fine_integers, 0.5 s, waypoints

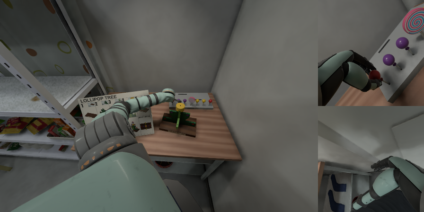R 167 -224 56, 44 86 -28, 55 -50 -67, 81, tips 13 -10 103, 18 89 104, 3 90 105. L 497 557 78, 17 15 -97, -73 -64 -23, 20, tips 13 -22 104, 17 -54 106, 3 -53 105. Base. Head 56 42. Camera 70 71 639, 37 61 -70, 83 -56 -5
16712,-22373,5584,-19187,-3171,-8723,8060,1260,-1034,10330,1784,8900,10427,338,8964,10528,49676,55676,7767,-26669,12122,-1380,1955,1311,-2153,10442,1739,-5439,10572,316,-5296,10541,0,0,0,9761,7346

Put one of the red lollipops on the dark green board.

16719,-22429,5569,-19193,-3191,-8742,8060,1258,-1031,10331,1785,8896,10429,337,8961,10529,48652,54959,14689,-26690,12269,-1363,455,1391,-3154,10230,1756,-4675,10368,322,-4787,10440,5,2,3,9615,7353
